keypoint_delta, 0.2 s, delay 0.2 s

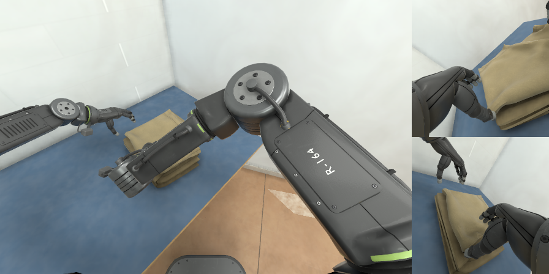R -186 458 298, -16 96 23, 13 -21 97, 69, tips 13 -1 105, 18 80 105, 4 80 105, -10 80 102, -23 79 90. L -325 456 454, 15 97 17, -65 22 -72, 68, tips 13 1 104, 18 -80 105, 3 -79 105, -11 -80 102, -24 -80 90. Base. Head 0 49. Camera 583, 0 75 66, 100 0 0

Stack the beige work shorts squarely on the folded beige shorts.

R532479495516502507500498499t500500500i500500500m500500500l499502499 L482471471506502503505493513t500501500i500500500m500500499r500499500l500500500 B500500500
